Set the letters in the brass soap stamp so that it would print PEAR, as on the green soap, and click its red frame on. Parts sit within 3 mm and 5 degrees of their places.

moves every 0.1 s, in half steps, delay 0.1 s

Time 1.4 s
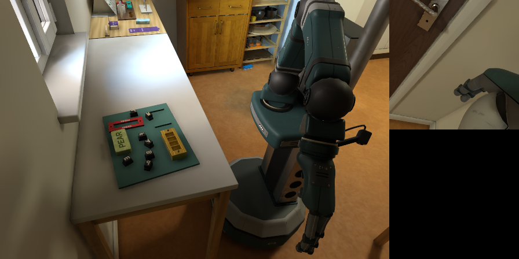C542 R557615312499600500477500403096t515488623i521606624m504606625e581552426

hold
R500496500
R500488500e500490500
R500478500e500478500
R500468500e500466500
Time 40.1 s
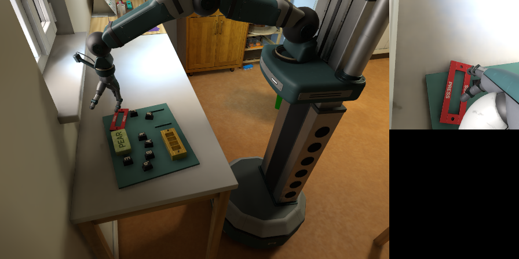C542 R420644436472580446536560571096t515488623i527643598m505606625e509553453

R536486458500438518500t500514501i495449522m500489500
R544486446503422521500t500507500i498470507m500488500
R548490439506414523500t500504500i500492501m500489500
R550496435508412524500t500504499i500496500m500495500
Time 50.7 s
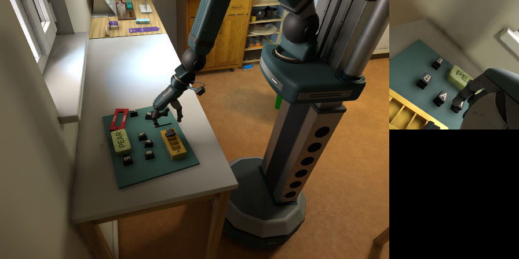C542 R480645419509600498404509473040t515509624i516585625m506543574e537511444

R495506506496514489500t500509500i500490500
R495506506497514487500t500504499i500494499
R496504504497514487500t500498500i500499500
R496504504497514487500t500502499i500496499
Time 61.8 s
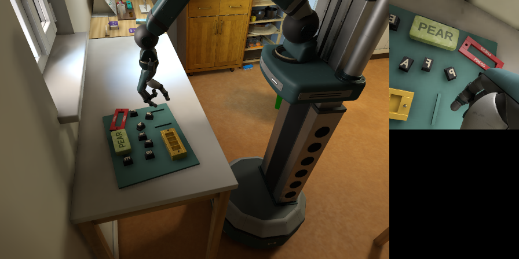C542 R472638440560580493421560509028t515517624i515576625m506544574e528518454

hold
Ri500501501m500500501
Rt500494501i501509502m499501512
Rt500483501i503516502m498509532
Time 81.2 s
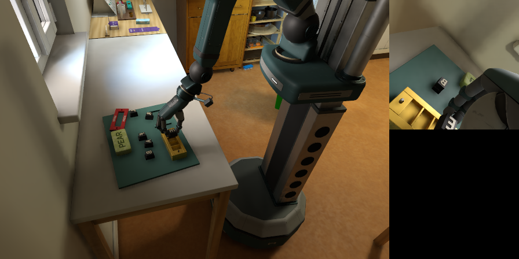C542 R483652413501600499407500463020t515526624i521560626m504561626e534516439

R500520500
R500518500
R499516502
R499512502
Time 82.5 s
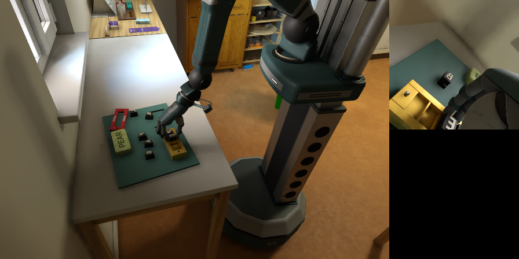C542 R483657413501600499407500463021t515525624i521561626m504562626e530520438

R500488500t500484500i500521499m500518500
R500482500t500484500i500522499m500518500
R500476500t500490500i500516499m500515499
R500472500
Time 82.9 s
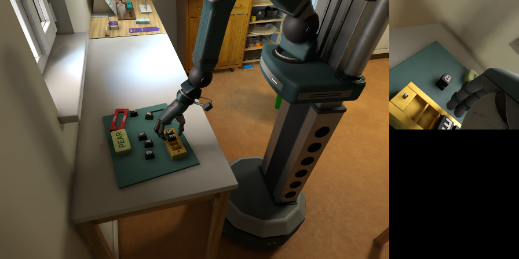C542 R483655413501600499407500463050t515513624i521578626m504577626e532518439

R496472500
R469480496498504499500
R437488491498508499500
R424500491496508498500
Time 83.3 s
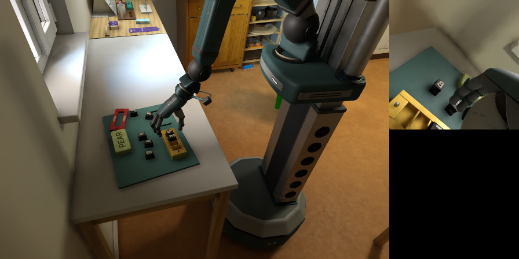C542 R480649413501600498407500464059t515510624i521584625m504584625e534515440

R427506491496508500500
R441506493497506501500
R458506495498504499500
R477504497
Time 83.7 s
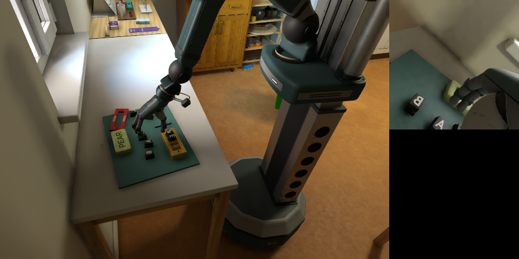C542 R465650411501600496405500469059t515510624i521584625m504584625e529520440

R493500501
R499498502499500502500
hold
hold
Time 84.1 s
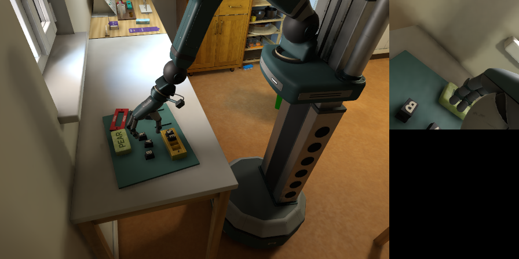C542 R462650410501600496404500470059t515510624i521584625m504584625e528521440

R500514500t500507500i500494500m500495500
R499528502
R499536502m500495500
R499538502t500504500i500495500m500495500
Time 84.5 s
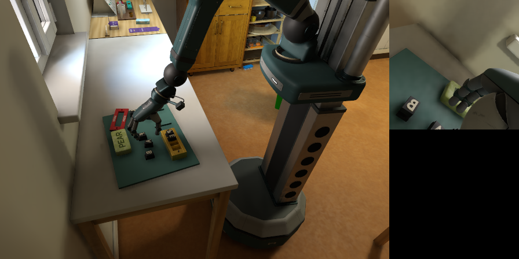C542 R462653411501600496404500470051t515514624i521580625m504580625e527523440

R501534503t500504500i500495500m500495500
R502526501m500495500
R500518500t500504500i500496500m500495500
R500512500t500504500i500496500m500495500
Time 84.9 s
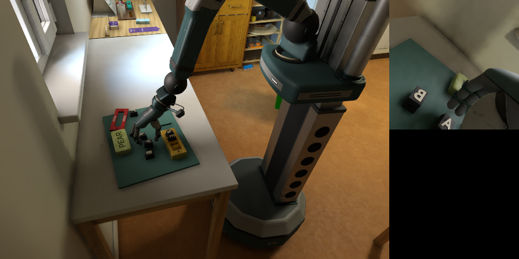C542 R462661411501600496404500470041t515519624i521574625m504574625e523529438

Rt500504500i500496500m500496500
Rt500504500i500496500m500496500
Rt500504500i500496500m500496500
Rt500504500i500496500m500496500
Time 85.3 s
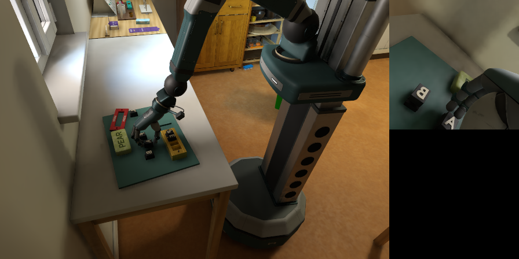C542 R462662411501600496404500470032t515523624i521570625m504569625e522530438

Rt500505500i500496500m500496500
Rt500505500i500496500m500496500
Rt500505500i500496500m500496500
R500496500t500499500i500501500m500495500
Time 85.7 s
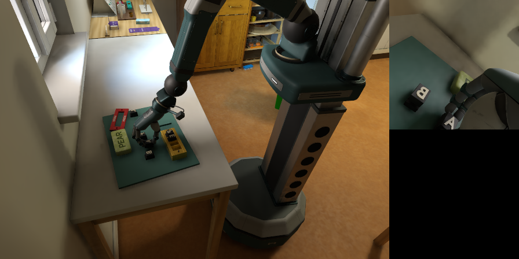C542 R462662411501600496404500470022t515528625i521565625m504564625e522530438

R500486500t500504499i500499500m500499500
R500474500t501509498i499495499m500499499
R502458501t501515496i499492498m500498498
R509448500m500496498
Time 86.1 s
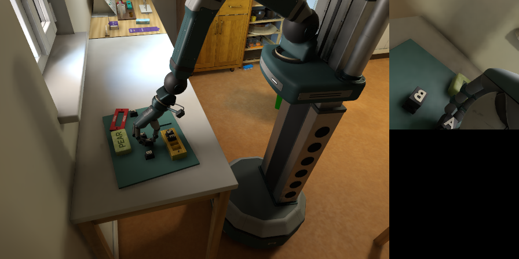C542 R462659411501600496404500470021t516528625i521565625m504563626e524528439

R535452497500498500500t501514496i500491497m500495498
R560464492500494500500
R572480491500492500500
R573494492501492498500
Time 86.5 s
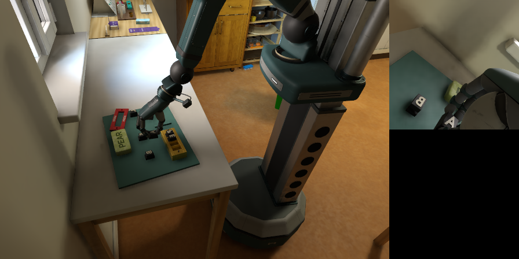C542 R469649410501600495405499468019t515530624i521564625m504563625e531518440

R564502492501492498500
R551506492500494500500
R537510494500496500500
R521512497
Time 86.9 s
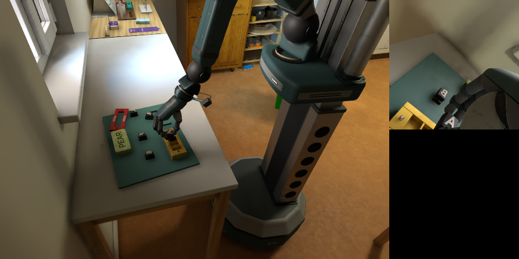C542 R483649408501600496407499463019t515530624i521564625m504563625e536514438

R510508498
hold
R501500498500500500500
hold
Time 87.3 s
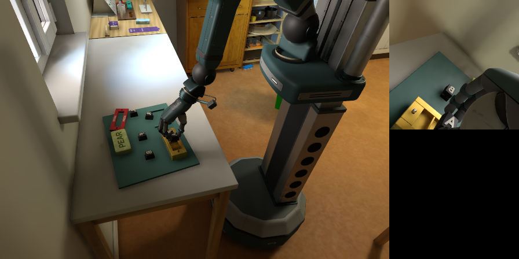C542 R486651408502600496407500462019t515530624i521564625m504563625e536515437

R498500499500498500500
R501504498505492503500
R502508496507486504500
R502512496505490503500
R500516500
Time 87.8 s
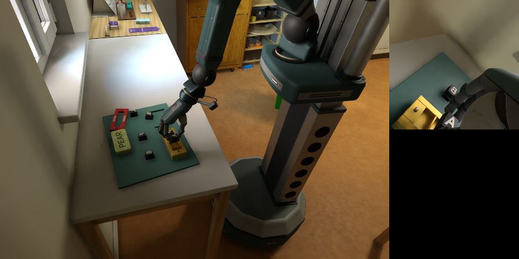C542 R486652408500600499410500457019t515530624i521564625m504563625e535516436

R500518500
R500518500t500513496m501495498
R500516500
R499512502
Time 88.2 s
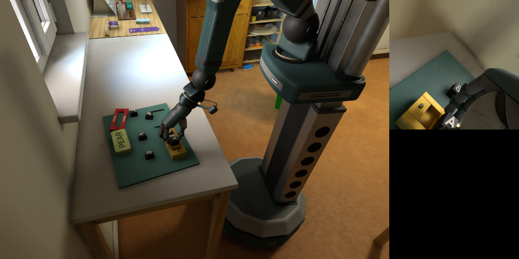C542 R486655407500600500410500456019t515530624i521564625m504563625e533519435

R500508500
hold
hold
hold
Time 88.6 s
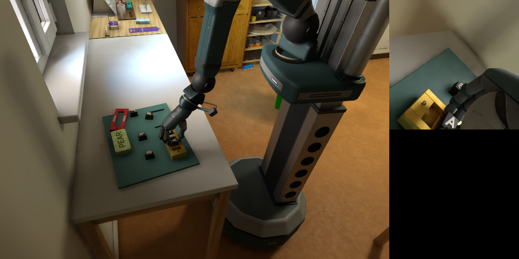C542 R486657407500600500410500456019t515529624i521564625m504563625e532520434

R502500501t501507498i500496499m500497499
R502502501t500499500i500499500m500499500
R502500501t500498500i500502500m500502500
R502498501t500496500i500504500m500505500
R502492501t500490500i500511500m500512500
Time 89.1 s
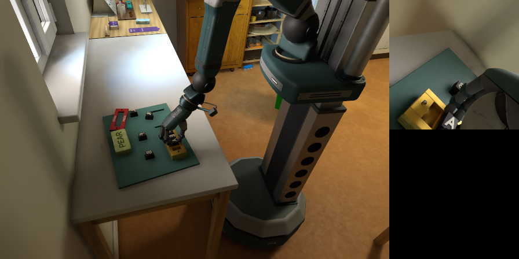C542 R486657408500600500410500456022t515527624i521565625m504564625e532520434

R500488500t500482500i500520500m500519500
R500482500t500485500i500515500
R500476500m500509500
R500472500
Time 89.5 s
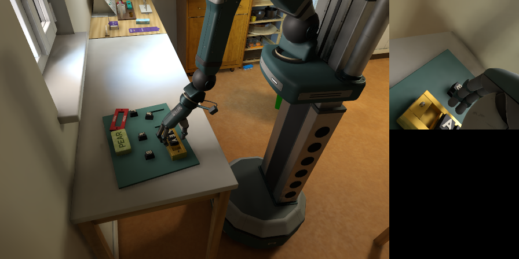C542 R486655408500600500410500456054t515513624i522582625m504581625e533518435

R497472505500502500500
R477474533498512499500
R456478563496524498500
R442486585496530498500
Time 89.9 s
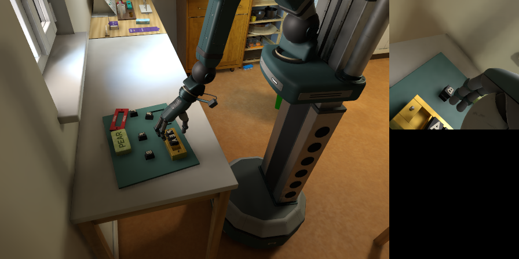C542 R484649410500600499409499459059t515509624i522584625m504584625e536514439

R434494597496532498500
R432504602496534498500
R432510602496534500500
R439512597496530500500
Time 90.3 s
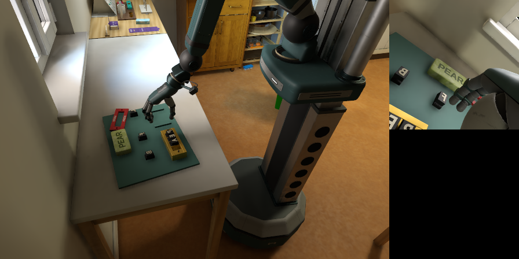C542 R471647430501600495402500482059t515509624i522584625m504584625e532514449

R447512585497526501500
R458510566497520501500
R469506549499514502500
R484504528500506500500
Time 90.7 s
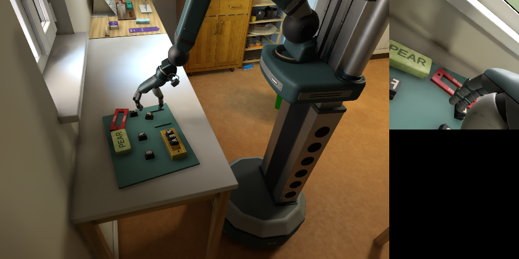C542 R459650447500600492400500502059t515509624i522584625m504584625e527518458

hold
hold
hold
R499512502t500506500i500495500m500495500
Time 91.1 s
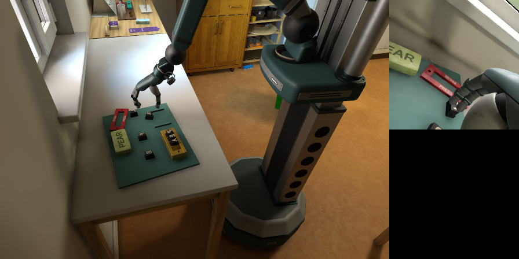C542 R457650450500600492400500505059t515509624i522584625m504584625e526519460

R499526502
R499538502i500495500m500495500
R499538502t500504500i500495500m500495500
R499534502t500504500i500495500m500495500
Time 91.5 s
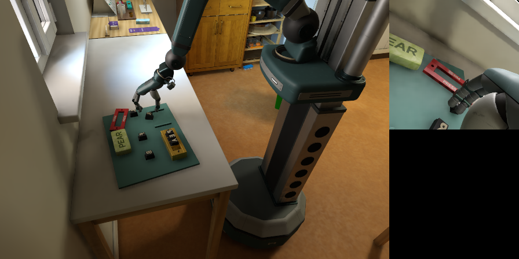C542 R457657451500600492400500505049t515515624i521579625m504579625e523523460

R500526500t500504500i500495500m500495500
R500518500t500504500i500495500m500495500
R500512500t500504500i500495500m500495500
Rt500504500i500495500m500495500
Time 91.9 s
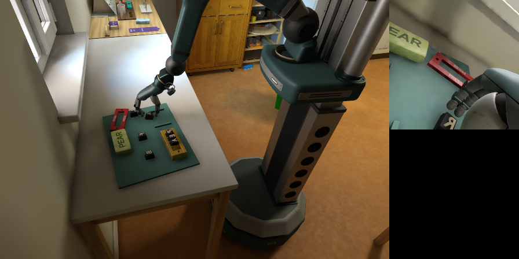C542 R457662451500600492400500505038t515519624i521572625m504572625e519528459

Rt500504500i500495500m500495500
Rt500504500i500495500m500495500
Rt500504500i500495500m500495500
Rt500504500i500495500m500495500
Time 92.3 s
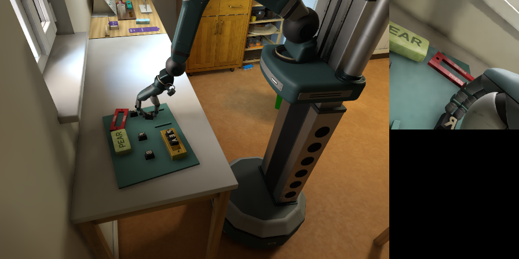C542 R457662451500600492400500505028t515524624i521566625m504566625e519528459

Rt500505500i500495500m500495500
Rt500505500i500495500m500495500
R502496501t500501500i500499500m500499500
R502482501t500506499i499497499m500499499
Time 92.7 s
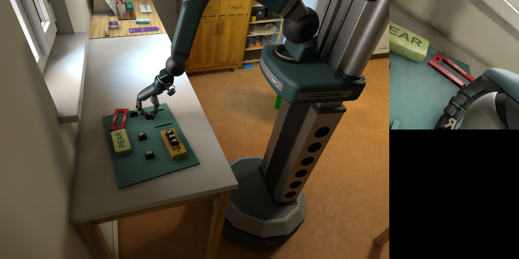C542 R457662451500600492400500505021t515526625i522562626m504562626e519528459

R501466498t501512497i499494498m500498498
R504450491t501515496i499492497m500496498
R512442479500496500500t501513496
R530454452500488500500t501514496i500490497m500493498
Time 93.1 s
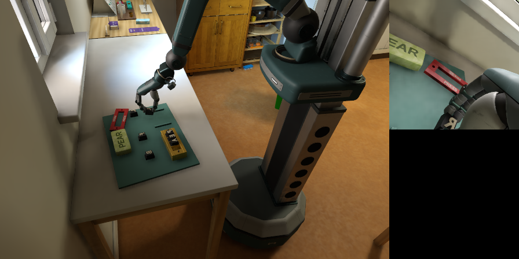C542 R458654449500600492400500504020t515528624i521562625m504563625e523523459

R548474425500482500500
R557490412500478500500
R559498408500478500500
R559502407498478499500
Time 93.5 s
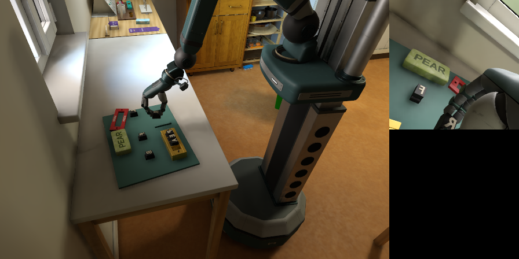C542 R468648434500600492400500490019t515528624i521562625m504562625e530516453

R558502406498476499500
R556500409500476500500
R553500415500478500500
R548502425499480497500
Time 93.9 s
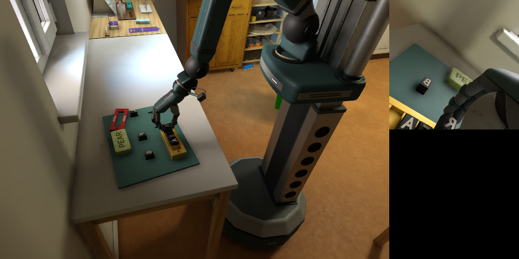C542 R480649415502600492404499473019t515528624i521562625m504562625e534514443

R539502439499484497500
R527508455498488499500
R516512472
R509510487500496500500
